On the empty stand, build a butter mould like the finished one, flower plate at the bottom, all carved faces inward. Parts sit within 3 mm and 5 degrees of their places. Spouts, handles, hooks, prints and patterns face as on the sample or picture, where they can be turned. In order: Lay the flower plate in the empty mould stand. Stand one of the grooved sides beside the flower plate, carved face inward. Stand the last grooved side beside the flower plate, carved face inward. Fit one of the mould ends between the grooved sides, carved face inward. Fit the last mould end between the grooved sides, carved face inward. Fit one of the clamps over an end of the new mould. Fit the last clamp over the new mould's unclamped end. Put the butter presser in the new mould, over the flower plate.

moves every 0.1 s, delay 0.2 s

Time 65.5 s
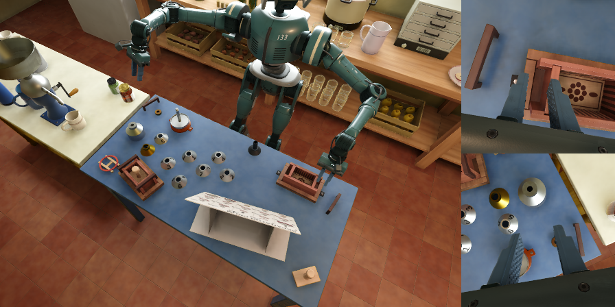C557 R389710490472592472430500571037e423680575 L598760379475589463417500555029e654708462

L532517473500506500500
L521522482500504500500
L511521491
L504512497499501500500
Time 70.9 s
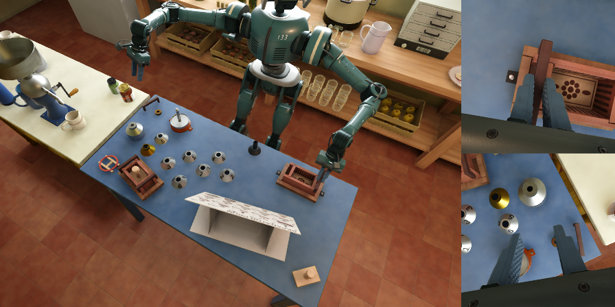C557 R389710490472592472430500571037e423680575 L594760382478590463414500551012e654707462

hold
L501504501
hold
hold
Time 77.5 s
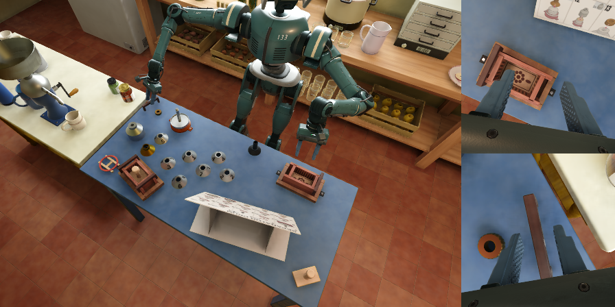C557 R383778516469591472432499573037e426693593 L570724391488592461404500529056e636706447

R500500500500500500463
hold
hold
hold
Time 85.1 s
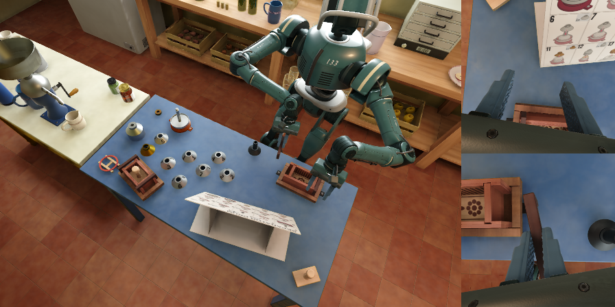C557 R557751422487591461405500532011e507692494 L574724350476592468420500559056e654706383

B500536476
B500534477
B500533478
B500531480
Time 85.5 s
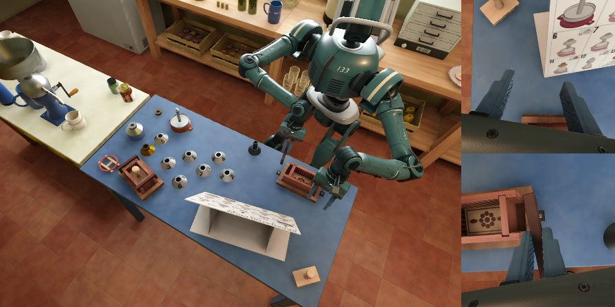C557 R561751414484591462408500539011e517692490 L573724342474592470424500565056e656706368

B500529481
B499527482
B499525483
R500500500 B500522485
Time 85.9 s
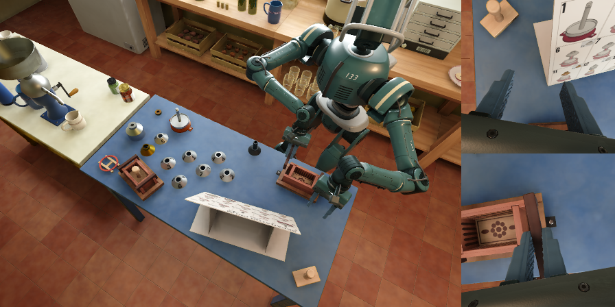C557 R564751408481591463410500544011e525692486 L572724335472592471428500570056e656706355

B500520487
B500518489
B500515490
B500512492
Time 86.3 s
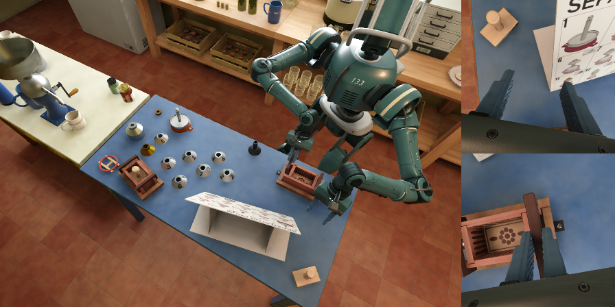C557 R566751403480591464412500548011e531692483 L570724330471592472431500573056e655706346

B499509494
B499506496
B500503498
hold
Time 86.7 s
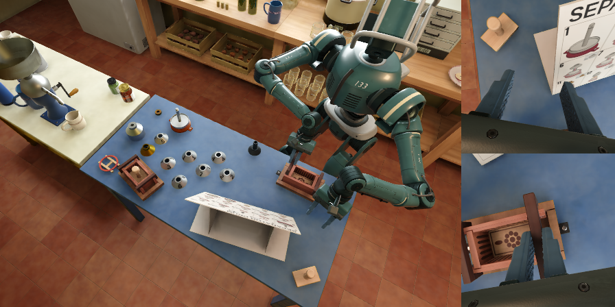C557 R567751400479591464414500550011e534692480 L570724327470592473433500574056e655706341

hold
hold
hold
R499507501
R498514502
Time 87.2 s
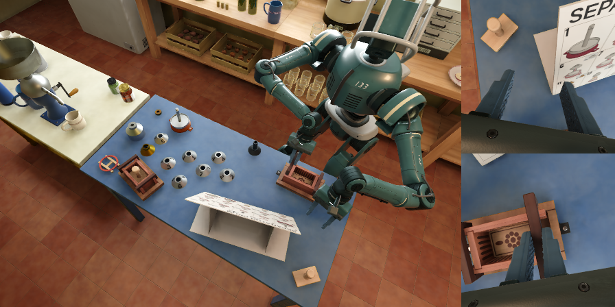C557 R567751400479591464414500550011e534692480 L570724327470592473433500574056e655706341

R497515502
R498511501500499500500
R499507501
hold
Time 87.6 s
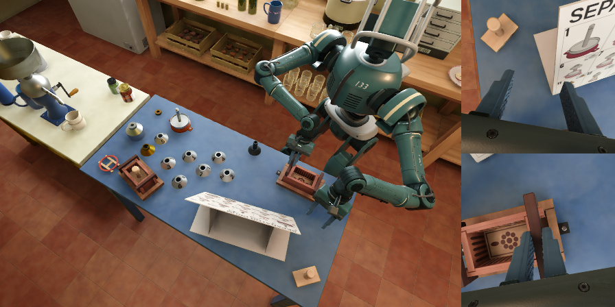C557 R566756401479591464414500550011e534695481 L570724327470592473433500574056e655706341

hold
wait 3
R500501499
R500503499500500501500
R500505499
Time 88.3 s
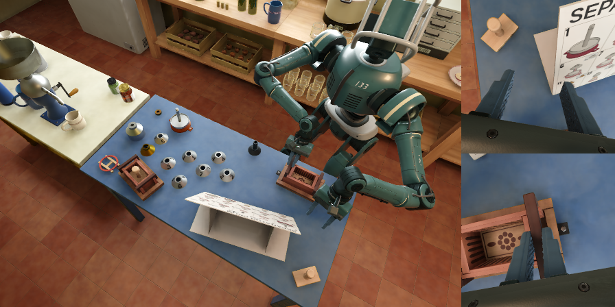C557 R566757401479591464413500550011e534695481 L570724327470592473433500574056e655706341

R500506500
R500505501
R500504501
R501504502
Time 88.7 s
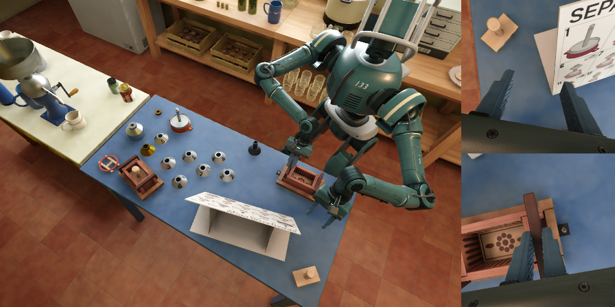C557 R566759401479591464413499550011e534696481 L570724327470592473433500574056e655706341

R501504502
R501504502
hold
hold
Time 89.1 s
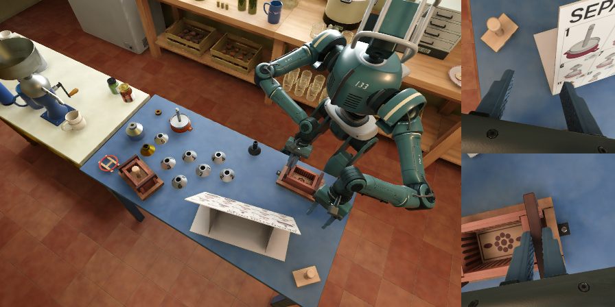C557 R566760401478591463413499550011e534697481 L570724327470592473433500574056e655706341

hold
R501507501502501499500
R501512501503501498500
R501510502
hold
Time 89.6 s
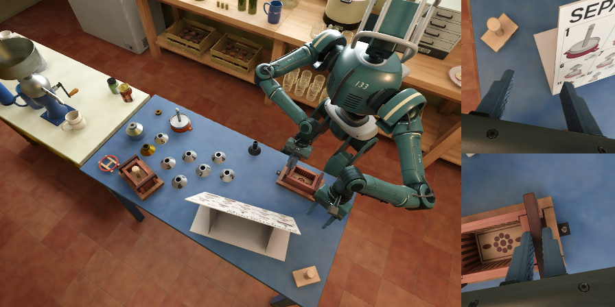C557 R566762401478591464414499551011e534698481 L570724327470592473433500574056e655706341

hold
hold
R501506501
R501510501500499500500
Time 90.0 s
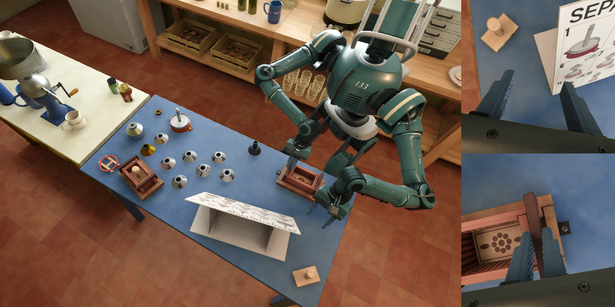C557 R566763401479591465414500550011e535699481 L570724327470592473433500574056e655706341

R501511502
R501509502501500499500
hold
hold
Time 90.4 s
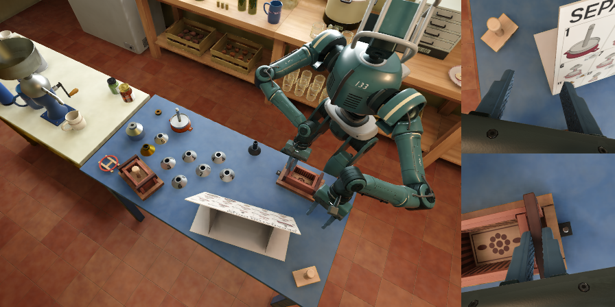C557 R566766401479591464413500550011e535700481 L570724327470591473433500574056e655706341

R500503501502500500500
R499501500501500500500
hold
R499500500
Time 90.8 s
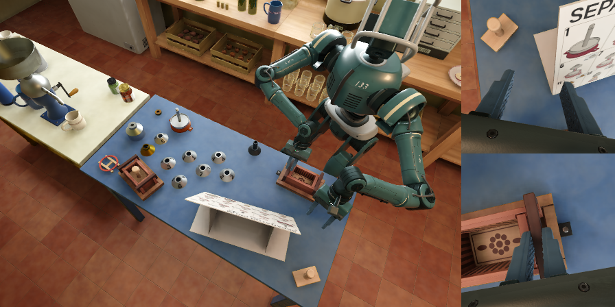C557 R566766401478591464413499550011e535700481 L570724327470592473433500574056e655706341

hold
hold
R500501500501500500513
hold
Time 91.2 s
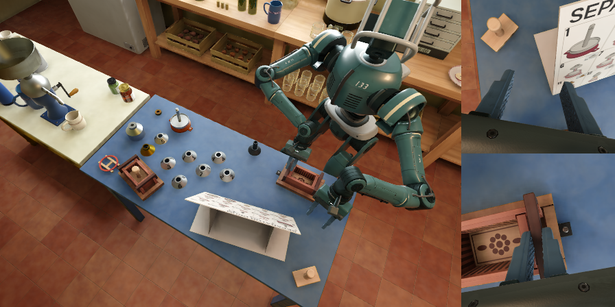C557 R566766401479591464413499550011e535700481 L570724327470592473433500574056e655706341

hold
hold
R500492500 L500496499
R499480500 L500489497
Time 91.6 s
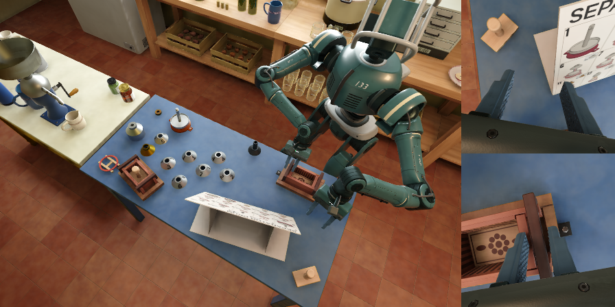C557 R566766401479591465413499550024e535700481 L570724327470592473433500574056e655706341

R495468503499501500500 L501483491
R488459510500502500500e490474515 L501479482
R479458519500502500500e487472525 L501482472
R471465526500503500500e485478535 L501489466
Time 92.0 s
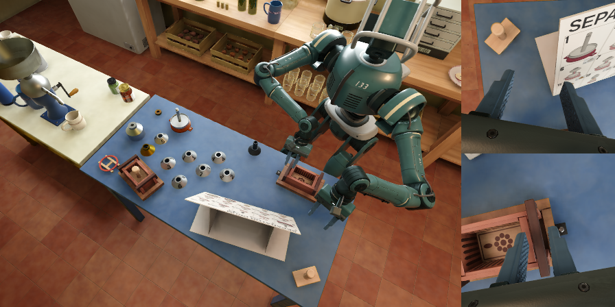C557 R564754403478591465414499551024e533693484 L570717323470592473433500574056e653703340

R466476532501504499500e486485542 L501497463e498496500
R462484535501504499500 L501503462499499501500
R461492536500504500500 L502512465
R460497536500505500500 L501520470
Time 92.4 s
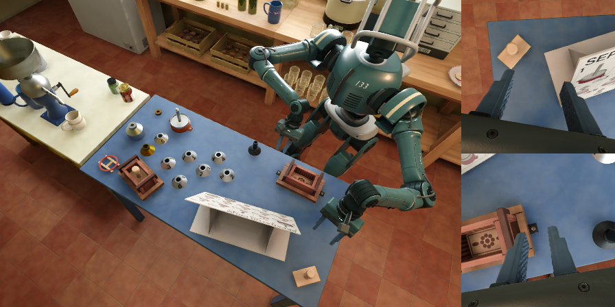C557 R549742416477591467417499555024e527686501 L570715307470591473433500574056e651701340

R459500537501505500500 L501528475
R459501538501504500500 L501533480
R460500538500504500500e504499547 L501536484
R460500538500505500500e507497542 L500536487
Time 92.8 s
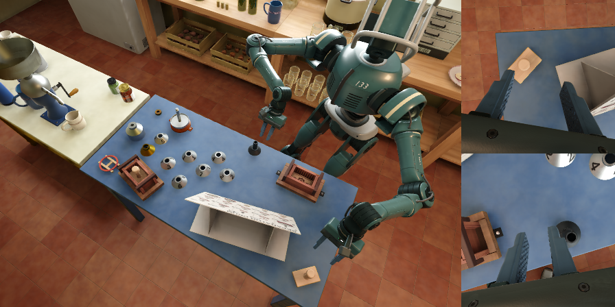C557 R534741430475592468420499560024e526686517 L571724297470591473433500574056e651702340

R460500537501505500500 L500537490
R460500537501505500500 L500539492
R460499537500505500500 L500536494
R460501538500504500500 L500535497
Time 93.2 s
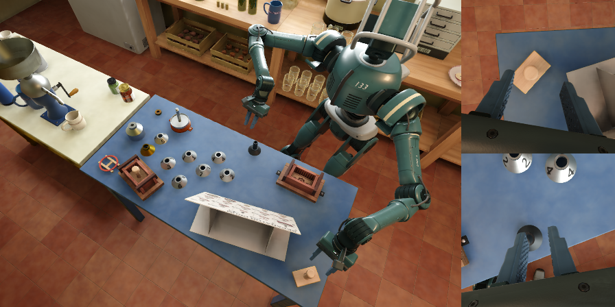C557 R515741448473592471425499566024e529686540 L571743291470591472433500574056e653709341

R466506531500504500500 L500530498
R478513520 L500522499
R489514511 L500513500
R495507504 L500505500
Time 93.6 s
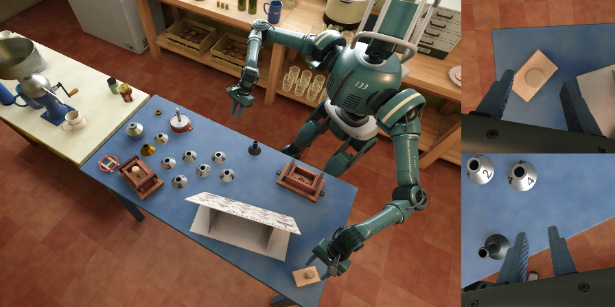C557 R501744461472592472429500570024e534688550 L571756290470591472433500574056e653713343

R499501501500501501500 L500501500
hold
hold
hold
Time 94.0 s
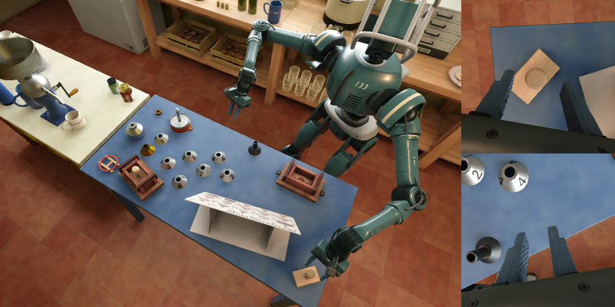C557 R500746462471592472429499571024e534689551 L571757290470591472433500574056e653714343

hold
R500500499
L500500501
hold
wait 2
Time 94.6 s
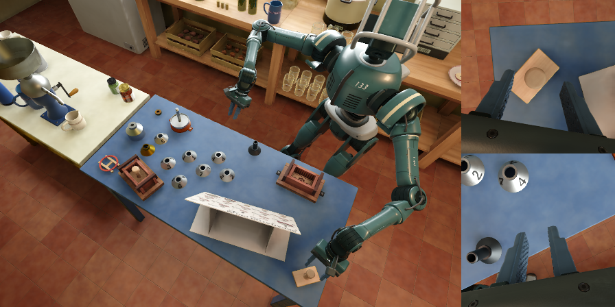C557 R500746462471592472429499571024e534689551 L571757291470591472433500574056e653714343

L498508497
L496516494
L496521495
L497520497500500501500
L499518499
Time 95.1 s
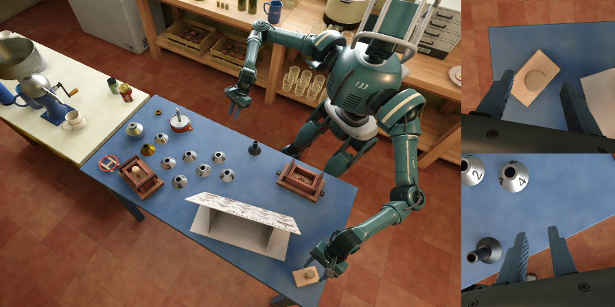C557 R500746462471592472429499571024e534689551 L570760289470591472433500574056e652715343

L500516499
L500514500
L500512500
L500507500
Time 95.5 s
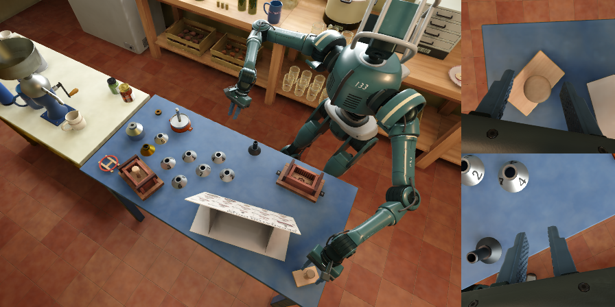C557 R500746462471592472429499571024e534689551 L569769289469591473433499574056e650718345

hold
hold
L500499500500500500469
hold
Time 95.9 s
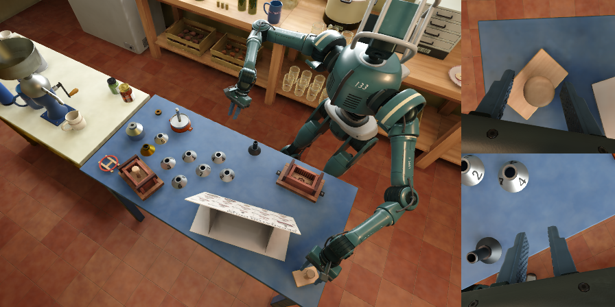C557 R500746462471592472429499571024e534689551 L569772289469591473433499574056e650718345

hold
hold
hold
hold
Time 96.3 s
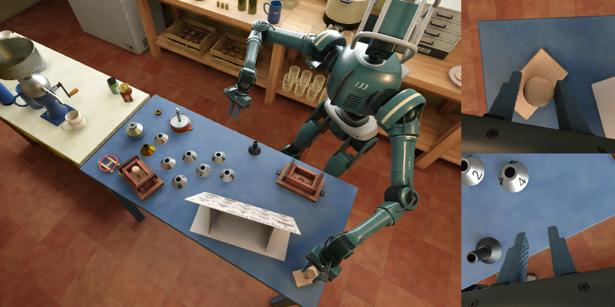C557 R500746462471592472429499571024e534689551 L569771289469591473433499574032e650718345

hold
hold
L500489500
L500477500
L500468500
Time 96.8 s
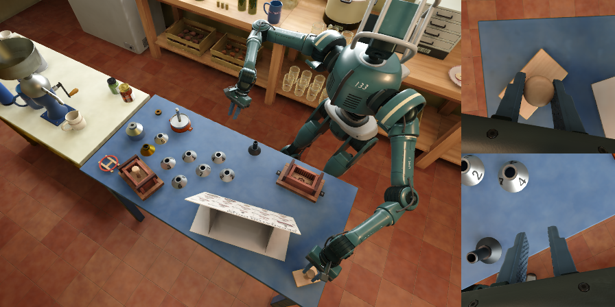C557 R500746462471592472429499571024e534689551 L569771289469591473433499574031e650718345

L500466501
L500464500
L500462500
L499460501
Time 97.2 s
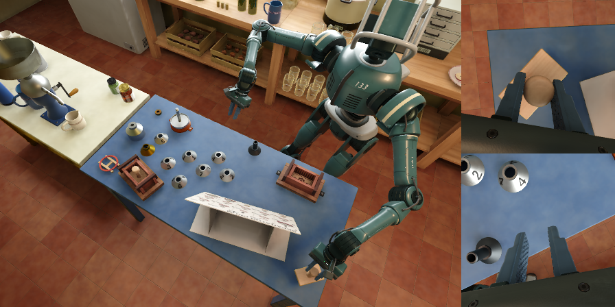C557 R500746462471592472429499571024e534689551 L569758289469591472433499574031e651714343

L500458501
L500456500
L500454500
L500452500
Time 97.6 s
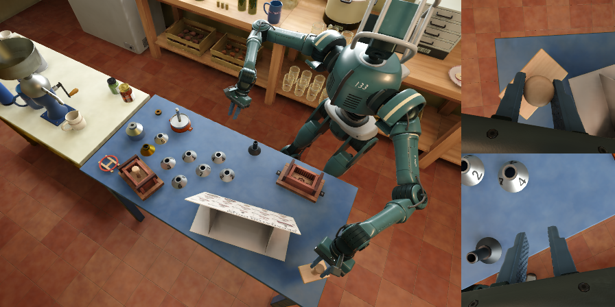C557 R500746462471592472429499571024e534689551 L569740289469591472433499574031e650708341

L500449501
L500448503
L500448507500502500500
L501452518500504500500
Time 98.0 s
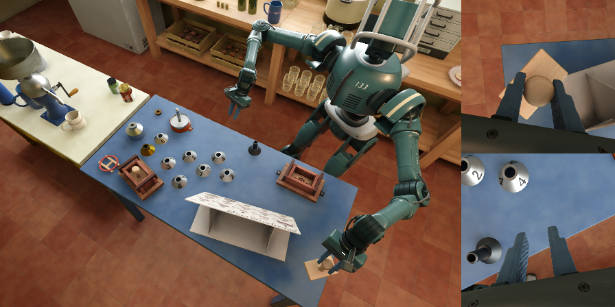C557 R500746462471592472429499571024e534689550 L569719289469591472433500574031e646700340

L502458531501506500500
L503468543501509500500
L504478550501511499500
L504490554501511499500e519496497
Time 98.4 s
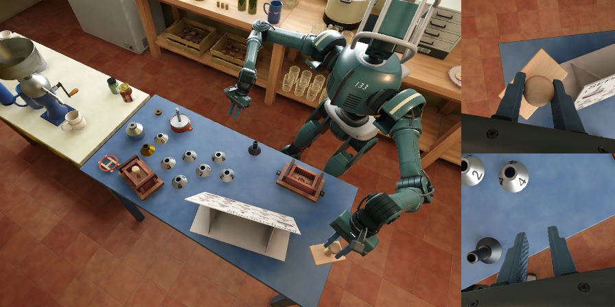C557 R500746462471592472429499571024e534689550 L570698301467591476440499580031e645691340

L503497556501512500500e525490496
L504500557501512500500e521491497
L504502557501512499500e514495498
L504502557502512499500e508496499
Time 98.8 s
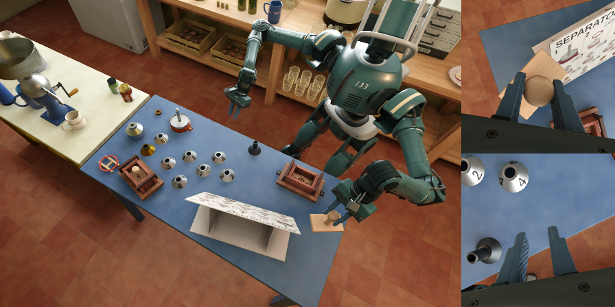C557 R500746462471592472429499571024e534688550 L572694322464591481452499588031e651689339

L504503557502512499500e505497501
L504507557501512499500
L504512556501512499500
L503518554501512499500
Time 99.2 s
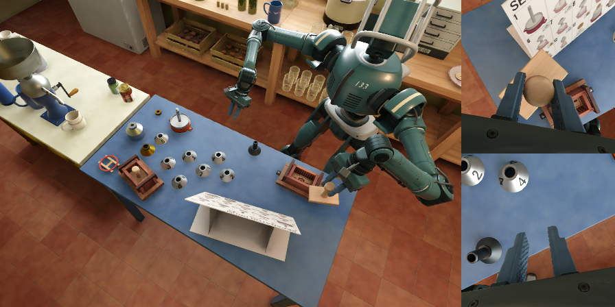C557 R500746462471592472429499571024e534688550 L574695346463592488468499595031e656687338

L503523551501511499500
L504530549501510499500
L503534545501509500500
L503539540501508500500
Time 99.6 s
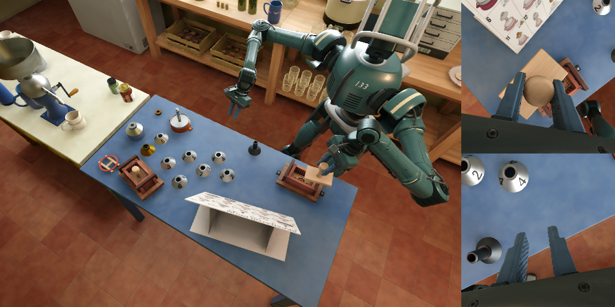C557 R500746462471592472429499571024e534688550 L576703369462592495484499599031e654690338

L503543535501507499500
L503546529501506499500
L502549524501506499500
L502550517500504500500
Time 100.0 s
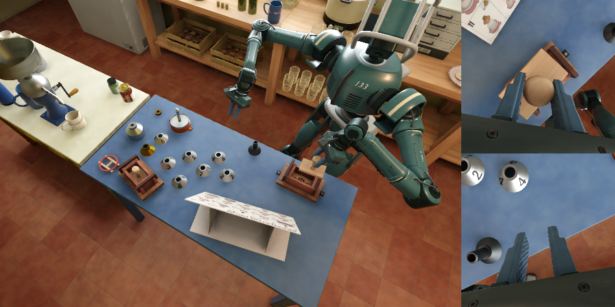C557 R500746462471592472429499571024e534688550 L578724387463593501497498600031e652699339

L502550512500503500500
L501541507
L501530503
L500515500
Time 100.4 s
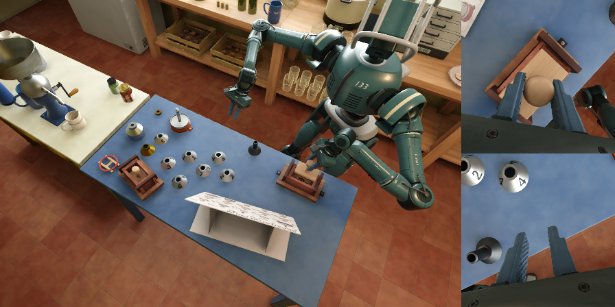C557 R500746462471592472429499571024e534688550 L578742392463593503501497600031e653706341

L500504500
hold
hold
L500500500
L500501500
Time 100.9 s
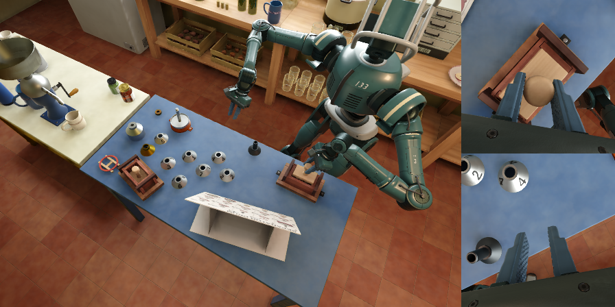C557 R500746462471592472429499571024e534688550 L578748393463593503501497600031e655710341

L500503501
L501504501
L501504501501500501500
L500504500
L500504500
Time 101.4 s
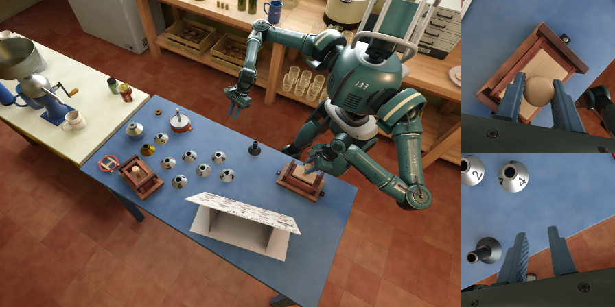C557 R500746462471592472429499571024e534688550 L578750393463593503501497600031e655710342

L500503500
hold
L499501500
L498501500
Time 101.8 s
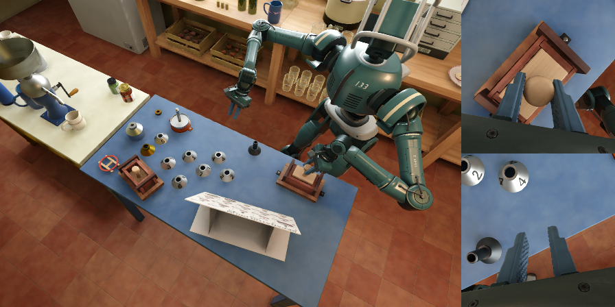C557 R500746462471592472429499571024e534688550 L578751393462592504501496600031e656711342

L499501500499500501500
L501501501499500502500
L502502501498500503500
L502503501498500503500
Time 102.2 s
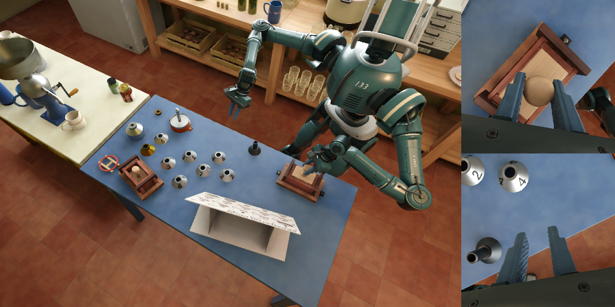C557 R500746462471592472429499571024e534688550 L578752393462592503501497600031e656711342

L501504501
L501505500
L500505500
L500505500
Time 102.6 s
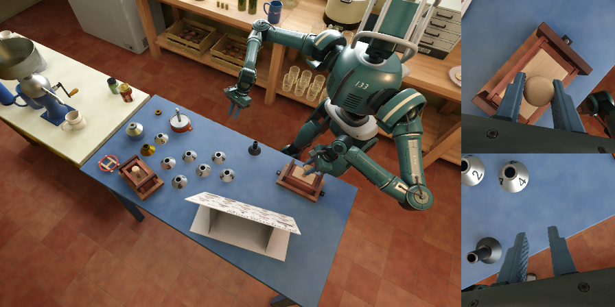C557 R500746462471592472429499571024e534688550 L579753394458591501501499600031e657712342

L500505500
L500506500
L500506500
L500505500
